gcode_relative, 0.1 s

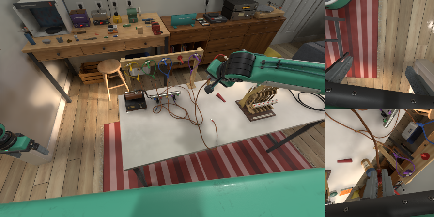R 595 -274 289, 67 -2 -74, 49 76 42, 10. L 406 561 76, 0 0 -100, 0 100 0, 110. Base. Head -6 52. Camera 128 -7 691, 61 -6 -79, -10 -99 0

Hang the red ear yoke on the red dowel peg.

T1 G91 G1 X19.9 Y12.1 Z-12.3 A-2.8 B-6.3 C4.2 S0.0
